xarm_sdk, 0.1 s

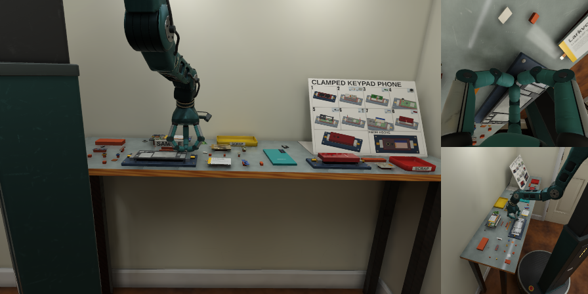R 326 191 20, -14 -21 -97, -56 -79 26, 9, tips 0 -10 134, 12 7 136, -12 7 135. Base. Camera -186 -543 296, 65 71 -28, 75 -67 3
arm.set_servo_cartesian([325.9, 191.0, 20.1, 165.2, -0.4, -35.5])
arm.set_gripper_position(52)
arm.move_thumb(0.0, -10.1, 133.9)
arm.move_index(12.2, 7.1, 136.3)
arm.move_middle(-12.2, 7.1, 135.4)
base.move(0.0, 0.0, 0.0)

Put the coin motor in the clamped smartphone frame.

arm.set_servo_cartesian([325.9, 190.8, 23.7, 165.2, -0.4, -35.2])
arm.set_gripper_position(0)
arm.move_thumb(0.0, -9.8, 133.7)
arm.move_index(7.9, 4.2, 133.1)
arm.move_middle(-8.0, 4.7, 133.2)
base.move(-0.2, 0.0, 0.0)
